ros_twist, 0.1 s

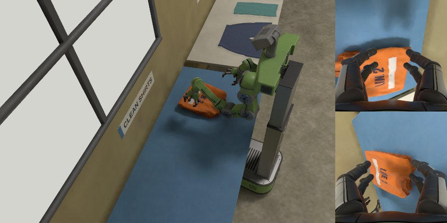R 362 -168 1040, 58 1 -82, -82 -1 -58, 89, tips 18 -53 147, 18 52 147, -18 52 147, -18 -52 147. L 546 167 1011, 31 0 -95, 95 1 31, 64, tips 18 40 147, 18 -40 147, -18 -40 147, -18 40 147. Base. Camera -279 1451 2710, 42 -50 -76, -85 -51 -13

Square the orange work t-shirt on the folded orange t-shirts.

right_twist: {linear: {x: 0.000, y: 0.000, z: 0.000}, angular: {x: 0.00, y: 0.00, z: 0.00}}
right_gripper: {position: 0.090}
right_thumb: {thumb_x: 0.000, thumb_y: 0.000, thumb_z: 0.000}
right_index: {index_x: 0.000, index_y: 0.000, index_z: 0.000}
right_middle: {middle_x: 0.000, middle_y: 0.000, middle_z: 0.000}
right_ring: {ring_x: 0.000, ring_y: 0.000, ring_z: 0.000}
left_twist: {linear: {x: -0.093, y: 0.056, z: 0.056}, angular: {x: 0.00, y: -0.26, z: -0.01}}
left_gripper: {position: 0.075}
left_thumb: {thumb_x: 0.000, thumb_y: 0.055, thumb_z: 0.000}
left_index: {index_x: 0.000, index_y: -0.056, index_z: 0.000}
left_middle: {middle_x: 0.000, middle_y: -0.056, middle_z: 0.000}
left_ring: {ring_x: 0.000, ring_y: 0.056, ring_z: 0.000}
cmd_vel: {linear: {x: 0.000, y: 0.000}, angular: {z: 0.00}}
